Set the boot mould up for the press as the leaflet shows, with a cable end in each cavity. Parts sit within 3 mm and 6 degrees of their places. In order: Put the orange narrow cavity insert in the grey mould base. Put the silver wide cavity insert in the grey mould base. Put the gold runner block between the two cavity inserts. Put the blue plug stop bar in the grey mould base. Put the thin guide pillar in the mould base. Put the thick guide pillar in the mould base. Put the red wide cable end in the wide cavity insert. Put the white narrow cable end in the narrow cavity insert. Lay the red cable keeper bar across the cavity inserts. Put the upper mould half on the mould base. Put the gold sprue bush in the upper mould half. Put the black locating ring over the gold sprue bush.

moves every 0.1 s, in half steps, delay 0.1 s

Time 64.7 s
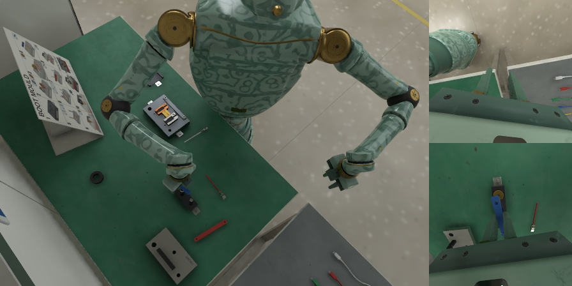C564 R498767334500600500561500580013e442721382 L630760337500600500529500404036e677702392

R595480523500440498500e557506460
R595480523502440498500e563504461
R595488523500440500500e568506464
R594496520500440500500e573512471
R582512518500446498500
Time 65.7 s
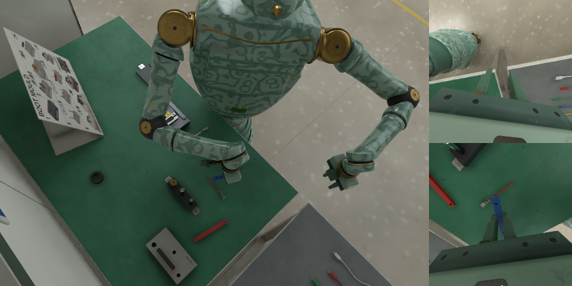C564 R537770343500600500471500596013e472730372 L630760337500600500529500404036e677702392

hold
hold
hold
B500501496
B500501488
B499501480
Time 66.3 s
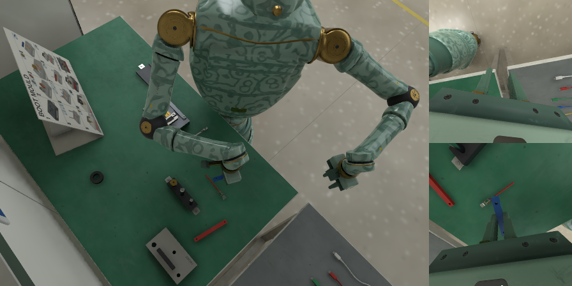C564 R537770343500600500471500596013e472731372 L630760337500600500529500404036e677702392

B499502471
B499503463
B498503456
B498504449
L498498502 B498504442
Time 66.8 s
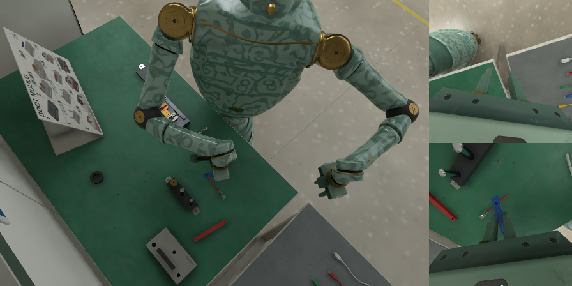C564 R526770346500600500483500599013e465731383 L619760328500600500517500402036e672702377

B498505436
B498505431
B497505427
B497506423
B497506421
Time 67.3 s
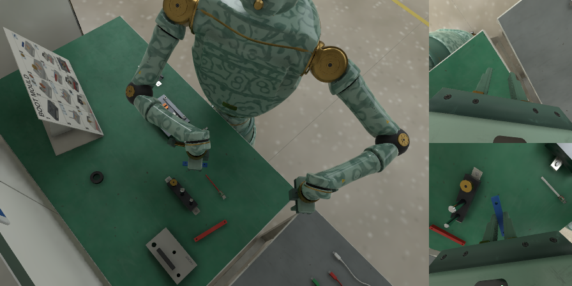C564 R507770355500600500508500600013e457731406 L591760316500600500492500400036e655702350

B497506420
B497506419
B498506419
B498506420
B497506422
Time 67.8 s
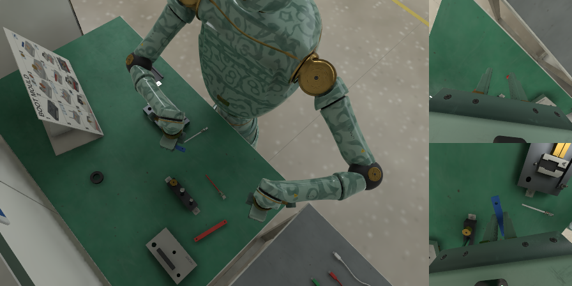C564 R486770373500600500538500593013e455731437 L555760310500600500462500407036e626702323

B497505425
B498505429
B498505434
R500500500 B498504440
B498504446
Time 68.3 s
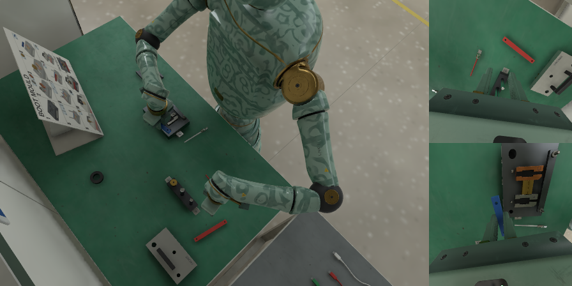C564 R473770395500600500562500578013e461731465 L522760315500600500438500421036e594702307

B498504453
B498503460
B499502467
B499502476
B499501485
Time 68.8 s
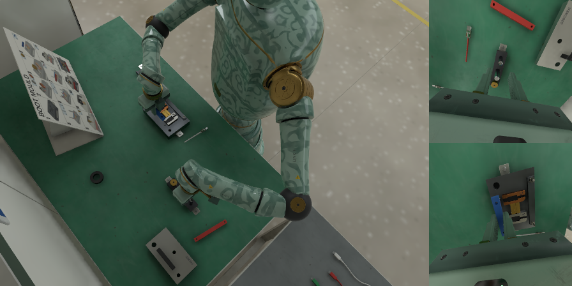C564 R469770409500600500574500567013e468731481 L503760322500600500426500433036e572702302

B500500493
hold
hold
hold
hold
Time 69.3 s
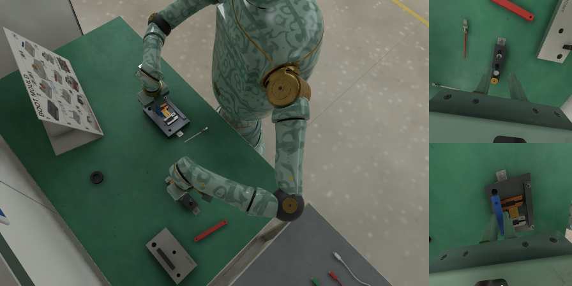C564 R468770412500600500576500565013e470731483 L500760324500600500424500435036e569702302

R506510489500494500500 L516510493500494500500
R511522476500490500500 L530520483500490500500
R514526472500492502500 L534522482500492500500
R510522478500496502500 L529518485
L516510491
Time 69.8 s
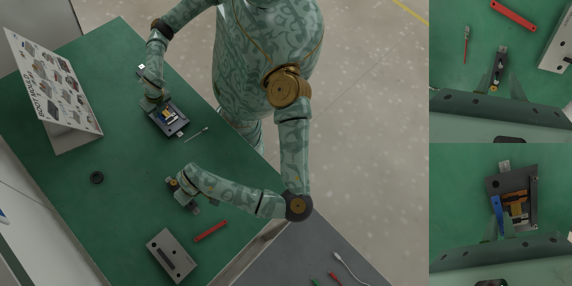C564 R470775407500600500573500569013e472733479 L506764320500600500427500431036e574701301

R502502498 L505502497
hold
hold
hold
R500498500
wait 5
R502500502
hold
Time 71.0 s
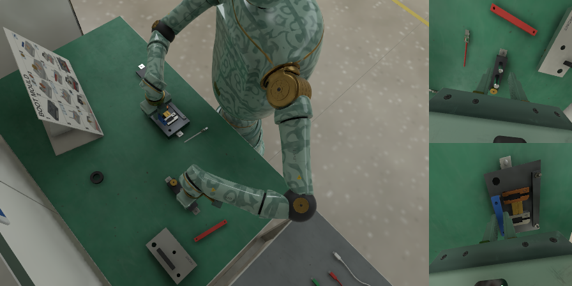C564 R471776406500600500573500569013e473734478 L507765320500600500427500431036e576700301

hold
hold
R500502502
R502506502
R502508502
R501510504
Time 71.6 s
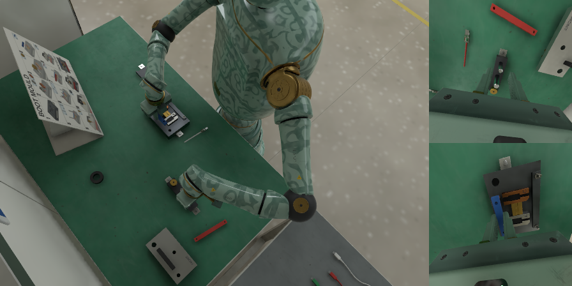C564 R471776406500600500573500569013e474734478 L507765320500600500427500431036e576700301

R501510504500502502500
R502510502
R502510502
R503510505
R501510504
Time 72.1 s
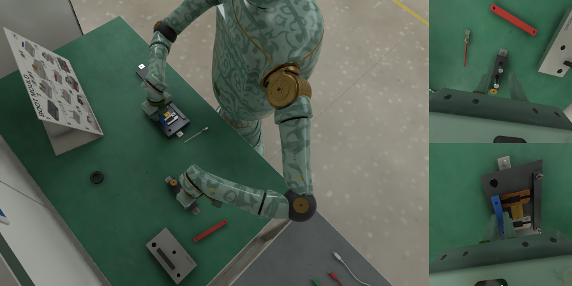C564 R471780407499600500573501568013e475736479 L507765320500600500427500431036e576700301

R500508502
R500506500
R502504500
R502506502
R500508502
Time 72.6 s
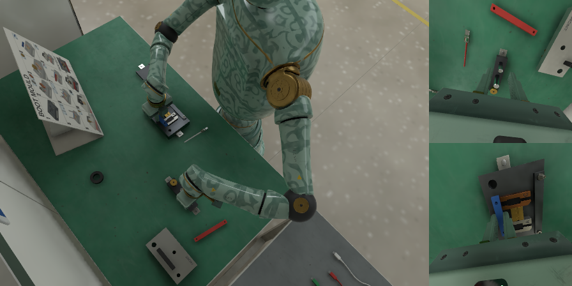C564 R471782407499600500573501568013e476737480 L507765320500600500427500431036e576700301

R500508502
R502508502
R502506502
hold
hold
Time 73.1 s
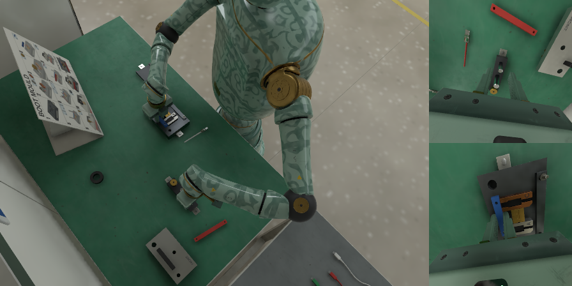C564 R471784407499600500573501568013e477737480 L507765320500600500427500431036e576700301

R500500500500500500500
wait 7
R500502502500500500510 L493518505
R502504502500500500509 L486536508
L489546506
R502500502 L498548502498502502500
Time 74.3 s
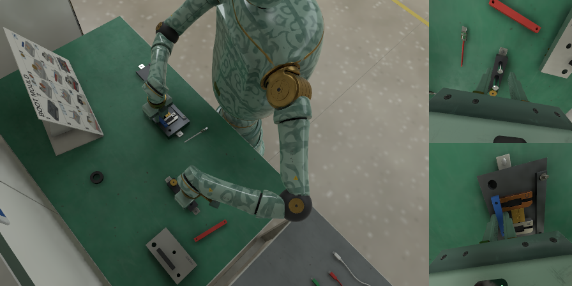C564 R471784407499600499573501568013e477737480 L505769320500600500427501431036e574703302

R502492502 L502542500
R500478500 L502528500
R500466500 L500514500
R500464500 L500504500
R500476500
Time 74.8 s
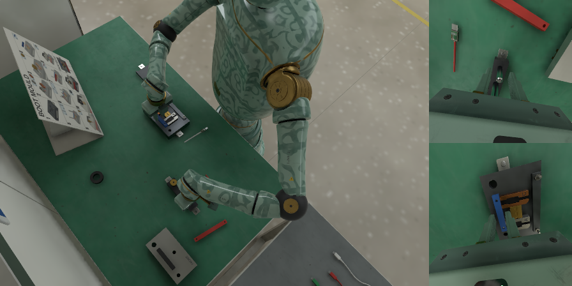C564 R471778408499600499573501568022e475736480 L505779320500600500427500432036e573707303

hold
hold
hold
R502500500500500500506 L500498500500500500464
hold
hold
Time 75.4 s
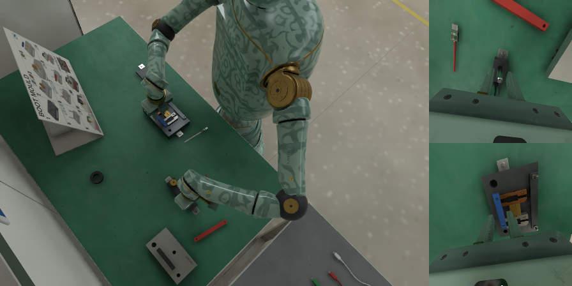C564 R471777408499600500573501568028e473734480 L505779321500600500427500432013e573707303

hold
R495498513500510500500 L500494500
R489494535502526500500 L500484500
R483490554502542500500 L500474500
R480488572500554500500e489492567 L498468500
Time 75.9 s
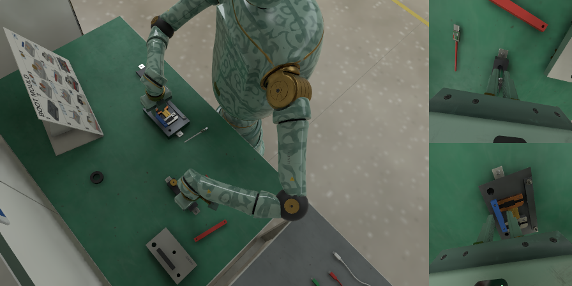C564 R470776412499600500582501557028e472733483 L505776321500600500427500432011e573706303

R477486579500560500500e493490576 L500464510
R476488581500562498500e493484578 L502460531
R476488581502562498500e493478578 L507462558
R476486583502562500500e497476577 L512472588
R476486581500562500500e503474578 L511482610
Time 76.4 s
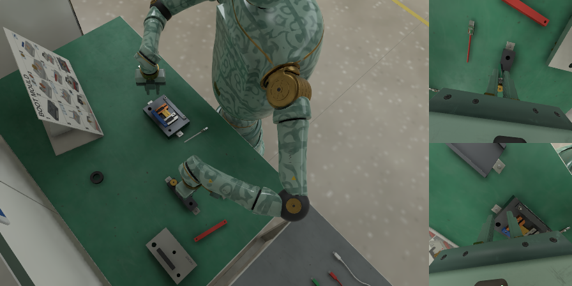C564 R463772434499600500600501503028e470730503 L506767330499600499427499432011e573704302

R478488581500562500500e508472577 L509488622
R476488581502562500500e512470574 L498492624
R476486581502562498500e515468572 L482494623
R477486579500560498500 L465494619502498498500
R477488577500558500500 L450494612
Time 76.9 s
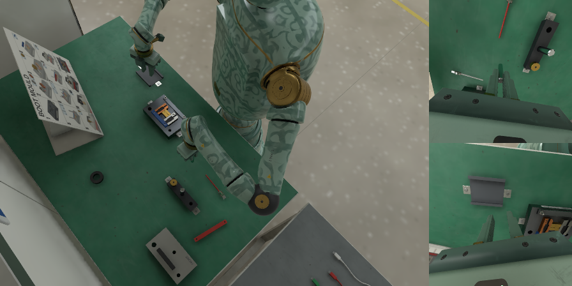C564 R456769456500600501584500446028e472722525 L504764363500600500427500432011e556714308

R479490565500550500500 L437494604
R486492550500538500500 L429496594
R492494531502524500500 L429500582e417514573
L440506570e440516568
R500498502 L456514550e461516554
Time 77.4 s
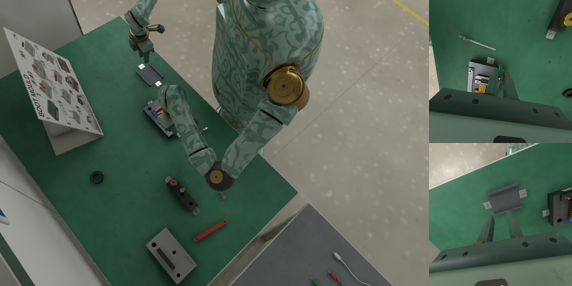C564 R452767470500600500560500420028e477714538 L488764387501600500427501431011e526719326

L472520531e483518537
L484518517
L495508505500500502500
L500502500
L500500498
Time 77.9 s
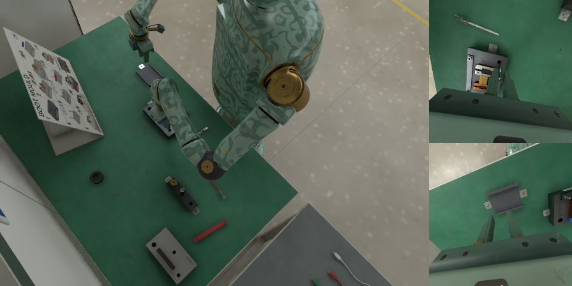C564 R452767470500600501560501420028e477714538 L480768395500600500427500431011e520722335

hold
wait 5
L502500500
L502504500
L502508500
L502508502
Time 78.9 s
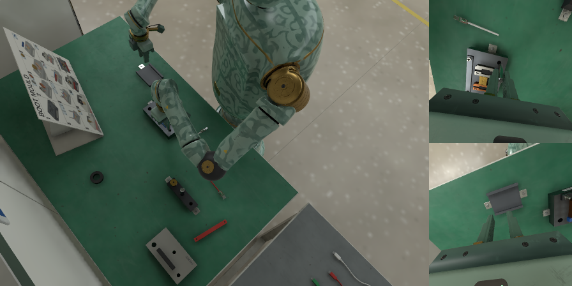C564 R452767470500600501560501420028e477714538 L481769395500600500427500431011e520723335

L504508503
L504508503
L502508500
L502508500
L502506500
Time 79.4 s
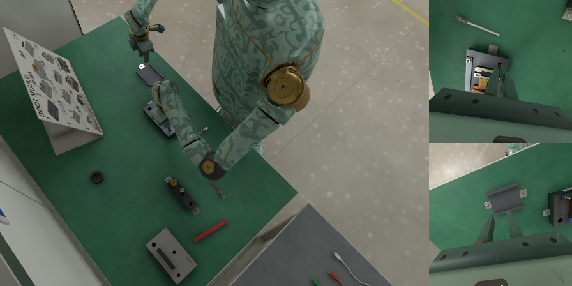C564 R452767470500600501560501420028e477714538 L481771395500600500427500431011e521724336

L502504500
L502504500
L502506500
L500508500
L500510500
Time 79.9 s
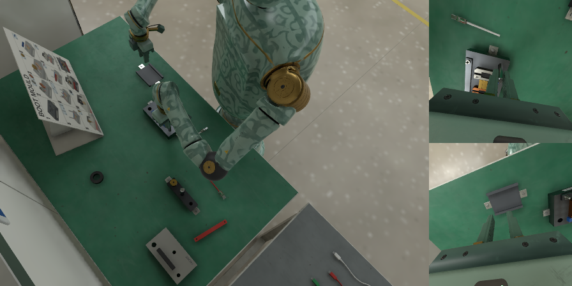C564 R452767470500600501560501420028e477714538 L481773396500600500427500431011e522725336

R500500500 L500508500
L500508500
L500510500
L500510500
L500510500
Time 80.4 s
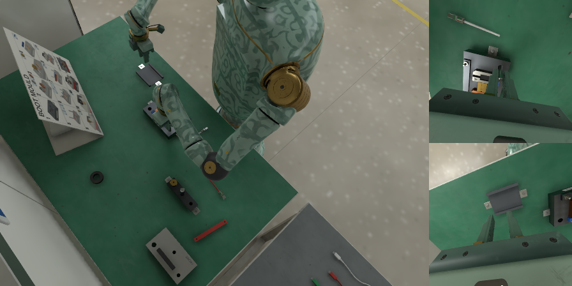C564 R452767470500600501560501420028e477714538 L481776396500600500427500431011e523727337

L500510500
L500506500
L500504500
hold
hold
L500500500
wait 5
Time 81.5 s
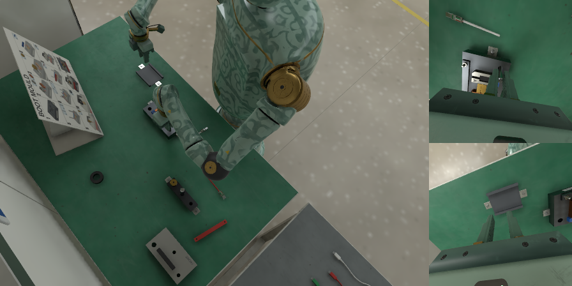C564 R452767470500600501560501420028e477714538 L481777396500600500427500431011e524728337

hold
hold
L500500500500500500521
L500502500
L500504500
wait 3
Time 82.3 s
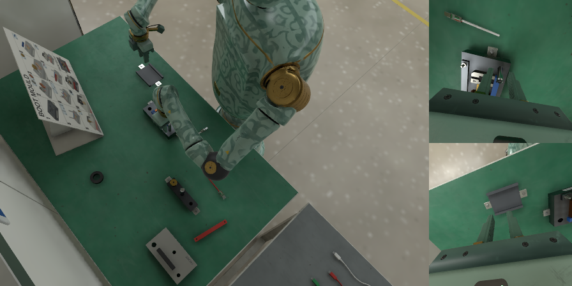C564 R452767470500600501560501420028e477714538 L481778395500600500427500431032e524728337

L505498497
L518492479
L535488456
L552482431
L561476414
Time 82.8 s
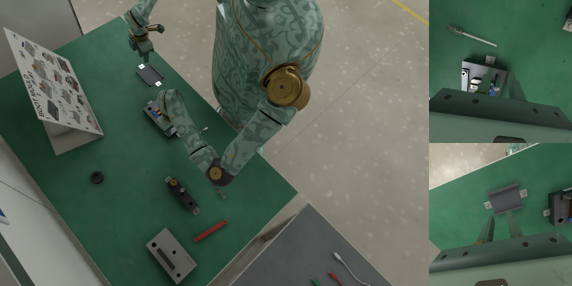C564 R452767470500600501560501420028e477714538 L487776389500600500427500431032e527727332

L562472402e585470419
L556472391500502500500
L543470384
L527470381
L505472381500500498500
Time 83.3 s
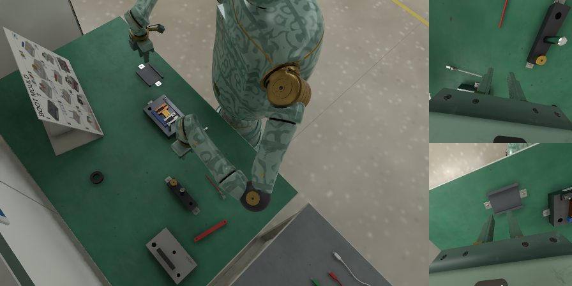C564 R452767470500600501560501420028e477714538 L501768360499600500427499432032e551717311

L486476385
L477484400
L479494419
L487508442
L493516464
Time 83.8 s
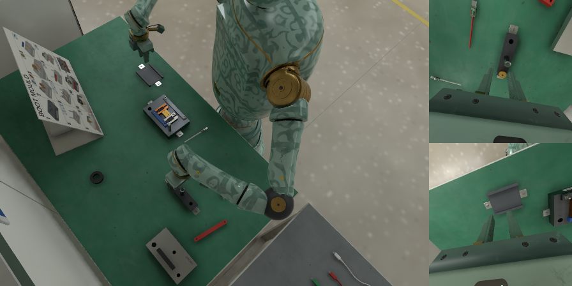C564 R452767470500600501560501420028e477714538 L497764333500600501427500432032e563706304

L497512485
hold
hold
hold
hold
hold
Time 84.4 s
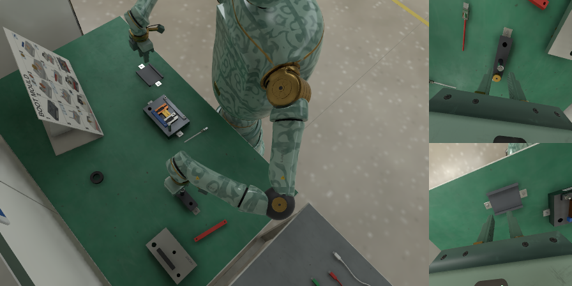C564 R452767470500600501560501420028e477714538 L497766330500600500427500432032e564707304

hold
L500516498500502500506
L501536496
L502544498
L502544500
L502536502
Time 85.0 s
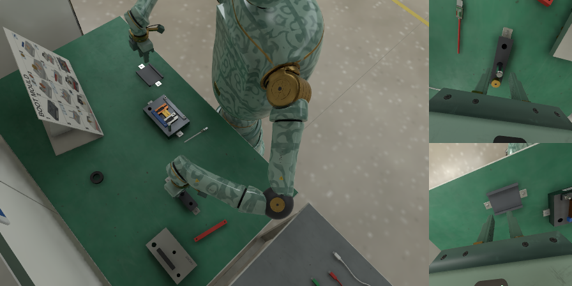C564 R452767470500600501560501420028e477714538 L497774329500600500426500433038e564709305

L500524500
L500512500
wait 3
L500498500500500500462
hold
hold
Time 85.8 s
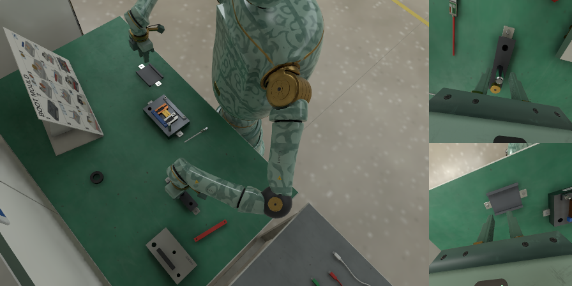C564 R452767470500600501560501420028e477714538 L496779330500600500426500433038e564712306

L502500500
hold
hold
L500494500
L500486500
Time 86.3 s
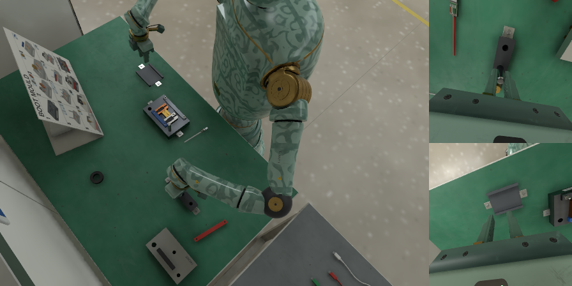C564 R452767470500600501560501420028e477714538 L497778330500600500426500433015e564712306

L500476500
L500470500
L497458506
L493444515
L484444540
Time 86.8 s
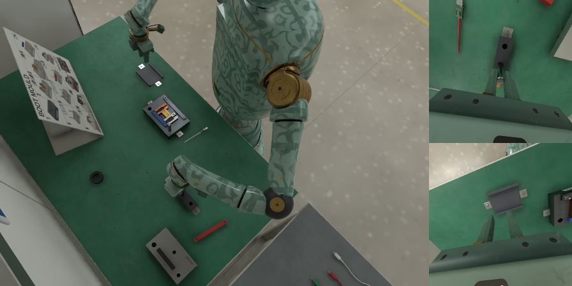C564 R452767470500600501560501420028e477714538 L497773330500600500426500433015e564709305

L469452575
L458470602e417524529
L454488613
L452500619500500500500
L452504619
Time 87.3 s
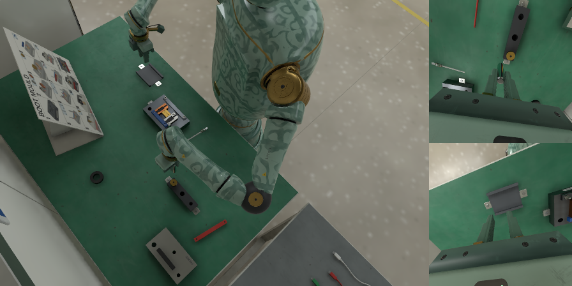C564 R452767470500600501560501420028e477713538 L489761348500600500426500433015e547711310

L452504619
L452504619e409518578
L452504621e416518588
L452504621500500502500e423512595
L453506617e432506599
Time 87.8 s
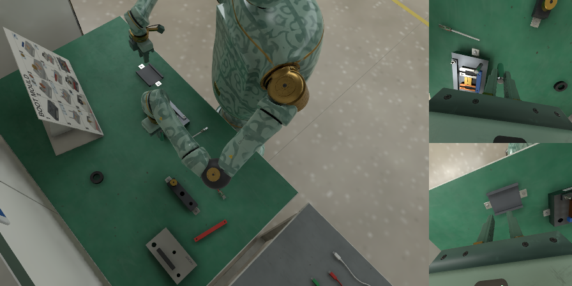C564 R452767470500600501560501420028e477714538 L474763384501600500426500432015e520716330

L453508615e443506603
L459510606
L464514589
L473520566
L484524542
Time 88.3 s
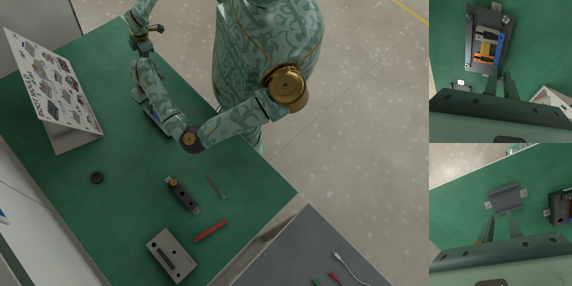C564 R452767470500600501560501420028e477714538 L462766414501600499426500432015e505717357

L492520523
L497510507
hold
hold
hold
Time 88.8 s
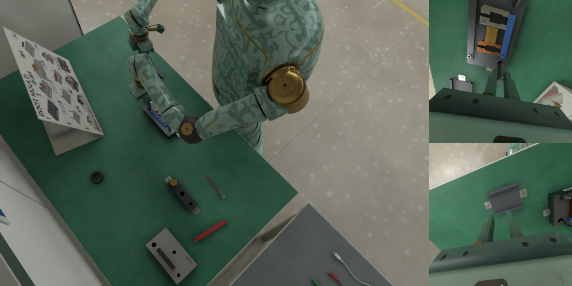C564 R452767470500600501560501420028e477714538 L459770420500600500426500432015e504719364

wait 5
L502500500
L502502500
L502504500
L502506500
L502506500
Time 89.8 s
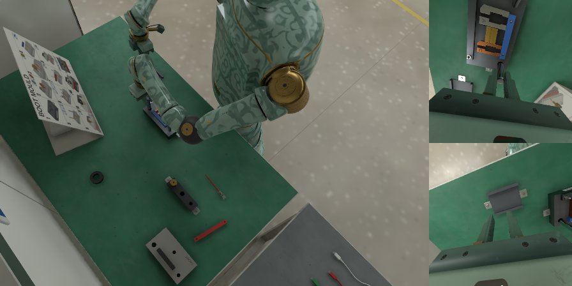C564 R452767470500600501560501420028e477714538 L459771420500600500426500432015e505719364

L502504500
L502504500
L500504500
L500506500
L500508500
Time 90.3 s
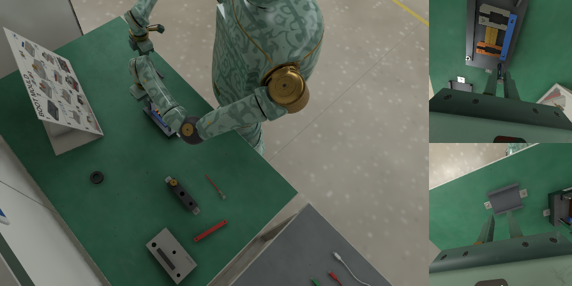C564 R452767470500600501560501420028e477714538 L459773420500600500426500432015e505720364

L502508500
L502508500
L500510500
L500510500
L500510500
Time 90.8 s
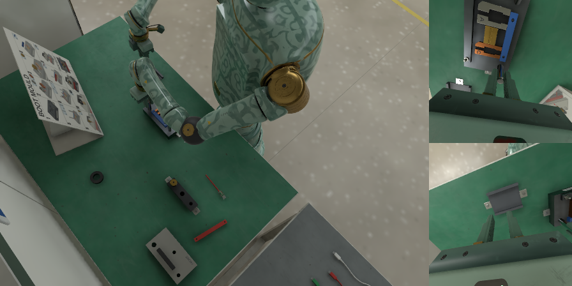C564 R452767470500600501560501420028e477714538 L459775420500600500426500432015e506721365

L500510500
L500506500
L500504500502500502500
hold
hold
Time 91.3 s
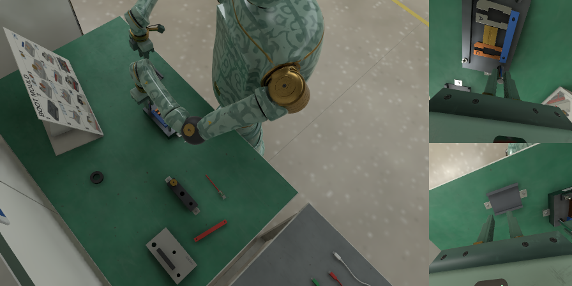C564 R452767470500600501560501420028e477714538 L459777420500600500426500432015e506722365

L500498500500500500500
hold
hold
hold
L500500500500500500521
hold
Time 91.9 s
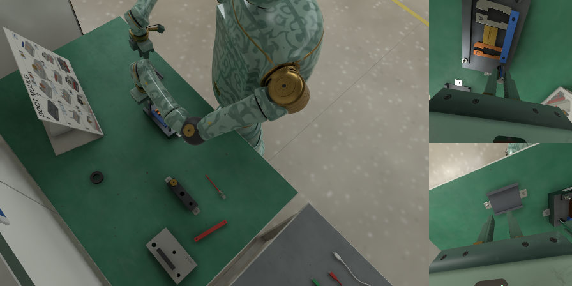C564 R452767470500600501560501420028e477714538 L459777420500600500426500432015e506722365

L500502500
L502502500
hold
hold
L500496500
